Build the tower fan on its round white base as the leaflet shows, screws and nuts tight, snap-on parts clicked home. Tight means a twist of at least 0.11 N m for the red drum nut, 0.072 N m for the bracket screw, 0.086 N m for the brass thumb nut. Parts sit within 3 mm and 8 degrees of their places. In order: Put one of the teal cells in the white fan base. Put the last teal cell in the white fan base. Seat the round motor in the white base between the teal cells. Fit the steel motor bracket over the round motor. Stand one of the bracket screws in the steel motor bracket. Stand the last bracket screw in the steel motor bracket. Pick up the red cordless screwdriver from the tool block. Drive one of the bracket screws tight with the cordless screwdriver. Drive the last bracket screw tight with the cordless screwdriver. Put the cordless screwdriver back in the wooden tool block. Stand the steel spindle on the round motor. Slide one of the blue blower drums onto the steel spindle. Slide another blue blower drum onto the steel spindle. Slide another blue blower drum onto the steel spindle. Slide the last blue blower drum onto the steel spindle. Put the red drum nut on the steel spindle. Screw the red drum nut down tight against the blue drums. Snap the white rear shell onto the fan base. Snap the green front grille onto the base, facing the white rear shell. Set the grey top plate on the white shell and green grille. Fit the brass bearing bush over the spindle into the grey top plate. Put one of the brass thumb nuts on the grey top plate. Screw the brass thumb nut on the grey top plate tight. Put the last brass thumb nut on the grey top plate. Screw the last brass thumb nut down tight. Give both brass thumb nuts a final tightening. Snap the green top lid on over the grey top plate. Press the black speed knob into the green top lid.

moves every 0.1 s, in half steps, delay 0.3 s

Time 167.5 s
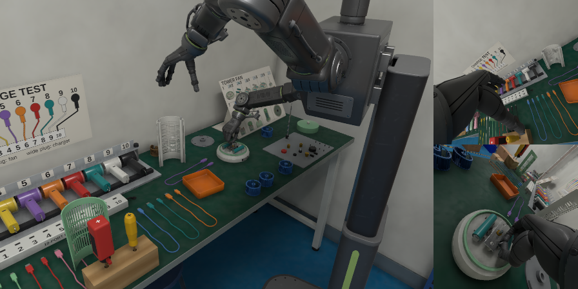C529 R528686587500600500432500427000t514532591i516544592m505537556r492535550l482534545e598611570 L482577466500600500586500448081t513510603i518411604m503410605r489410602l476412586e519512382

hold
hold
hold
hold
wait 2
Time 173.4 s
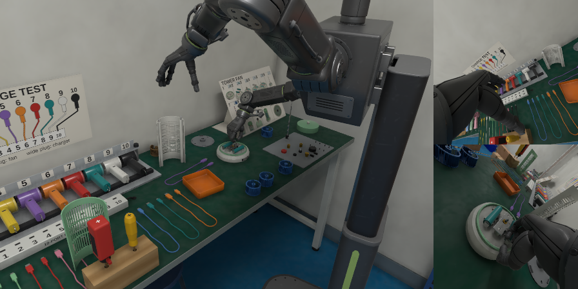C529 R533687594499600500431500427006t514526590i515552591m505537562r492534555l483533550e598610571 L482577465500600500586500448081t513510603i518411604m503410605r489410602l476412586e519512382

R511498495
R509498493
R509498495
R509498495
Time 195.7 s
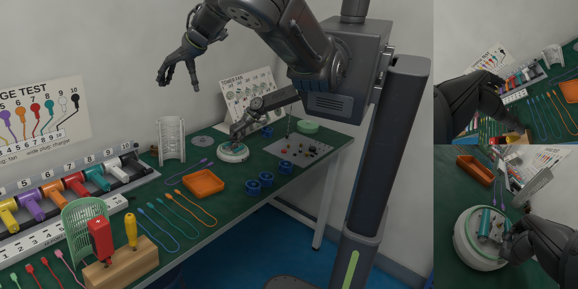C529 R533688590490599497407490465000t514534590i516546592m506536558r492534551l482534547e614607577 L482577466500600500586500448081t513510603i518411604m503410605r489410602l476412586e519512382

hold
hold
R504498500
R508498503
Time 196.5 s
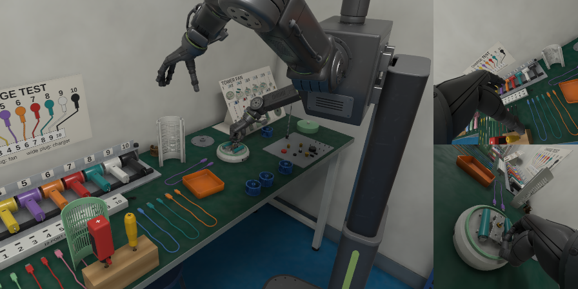C529 R533688590490599497407490465000t514534590i516545592m506536558r492534551l482534547e615607577 L482577466500600500586500448081t513510603i518411604m503410605r489410602l476412586e519512382

R510498503
hold
hold
hold
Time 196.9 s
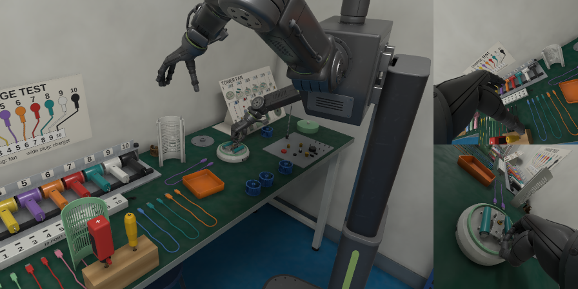C529 R534688592490599497407490465000t514534590i516545592m506536558r492534551l482534547e616607577 L482577466500600500586500448081t513510603i518411604m503410605r489410602l476412586e519512382

Rt501501500
Ri500499500
Rt500499500i500501500
Rt500498500i500502500
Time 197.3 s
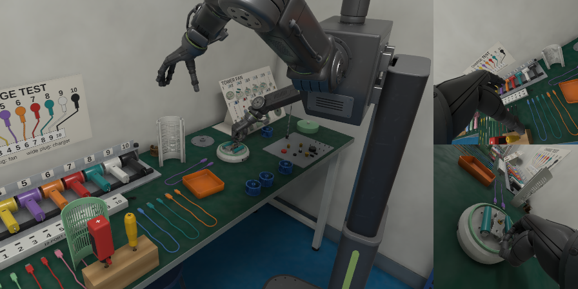C529 R535688592490599497407490465000t514534590i516545592m506536558r492534551l482534547e616607577 L482577466500600500586500448081t513510603i518411604m503410605r489410602l476412586e519512382

Rt500497500i500503500
Rt500493500i499506500m500500502r500500502l500500501
Ri499506500m500500503l500499502
Rm500500503
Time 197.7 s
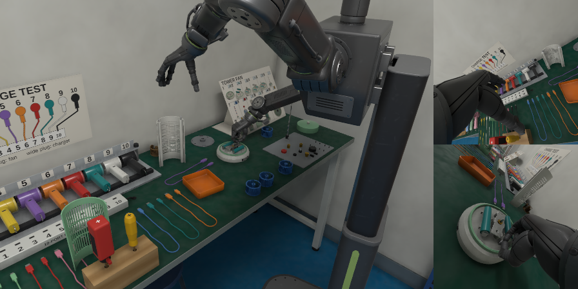C529 R535688592490599497407490465000t515533590i516547592m506536558r492534551l482534547e616606577 L482577466500600500586500448081t513510603i518411604m503410605r489410602l476412586e519512382

Rm499500502r500500502l501499502
Rm499500502
hold
Rr500500501l500500501
hold
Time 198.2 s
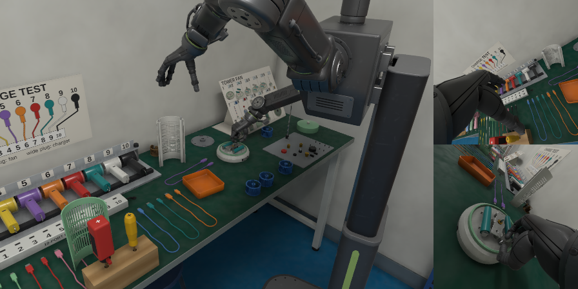C529 R535688592490599497407490465005t515527590i515553592m505536561r492534554l482533549e616606577 L482577466500600500586500448081t513510603i518411604m503410605r489410602l476412586e519512382

R502494498500502500500
R502490498500508500500
R502490498500532496500
R504492500501556494500
R502494496499570494500e528480515
R501494492496574496500
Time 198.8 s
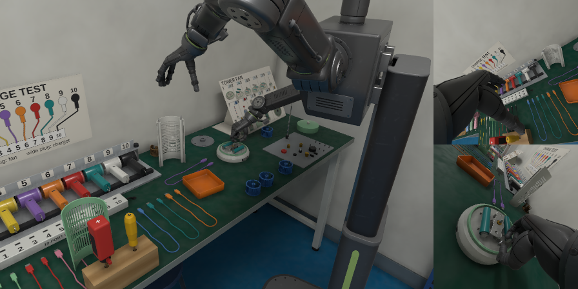C529 R535687592490599497406490466006t515526590i515553592m505536562r492534555l482532550e617606578 L482577466500600500586500448081t513510603i518411604m503410605r489410602l476412586e519512382

R499494490496576498500
R497494494498584496500
R500496500501594494500
R505496507503602492500
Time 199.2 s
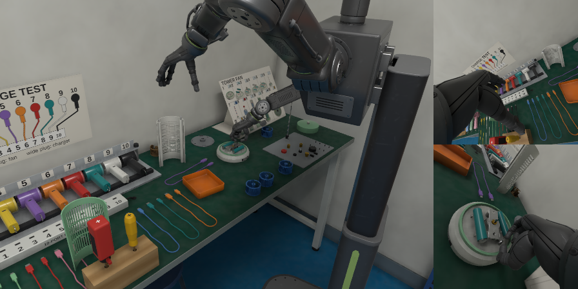C529 R536687592495600499400495499006t515526590i515553592m505536562r492534555l482532550e621603580 L482577466500600500586500448081t513510603i518411604m503410605r489410602l476412586e519512382

R509498507503594492500
R509498507503566494500
hold
hold
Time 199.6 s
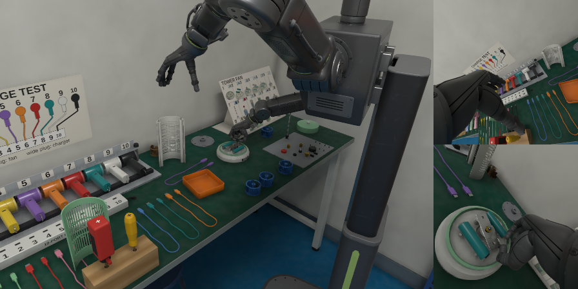C529 R535686591498600499414499551006t515526590i515553592m505536562r492534555l482532550e625614568 L482577466500600500586500448081t513510603i518411604m503410605r489410602l476412586e519512382

hold
hold
hold
R502504498500492500500
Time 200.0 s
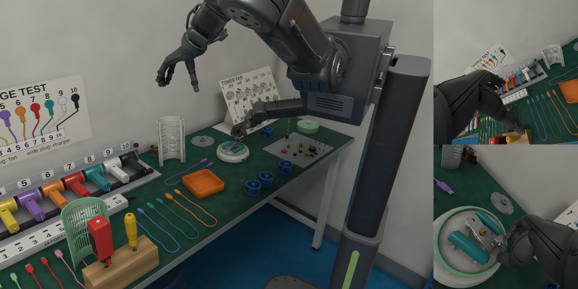C529 R536686591500600500426500568006t515526590i515553592m505536562r492534555l482532550e624620560 L482577466500600500586500448081t513510603i518411604m503410605r489410602l476412586e519512382

R502508498500484500500
R502510498500482500500
R502510498500486500500
R502510500
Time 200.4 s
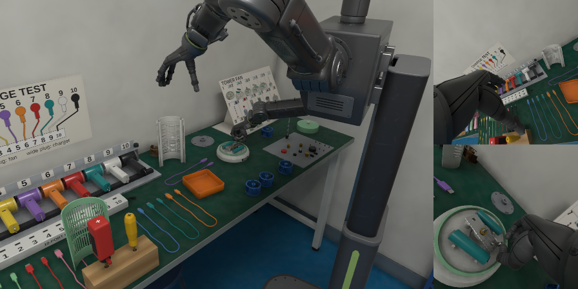C529 R536686591500600500425500567006t515526590i515553592m505536562r492534555l482532550e624620560 L482577466500600500586500448081t513510603i518411604m503410605r489410602l476412586e519512382

R502510500500496500500
R502510498
R502512498
hold
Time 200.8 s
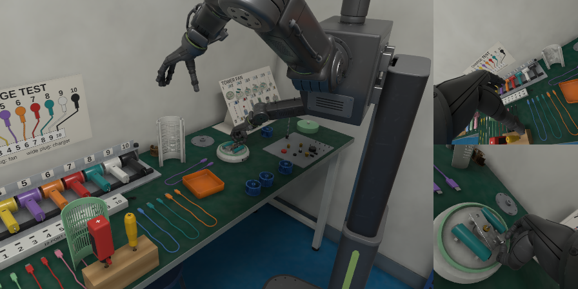C529 R536688591500600501421500561006t515526590i515553592m505536562r492534555l482532550e624619562 L482577466500600500586500448081t513510603i518411604m503410605r489410602l476412586e519512382

hold
hold
hold
Rt500504500i501496500
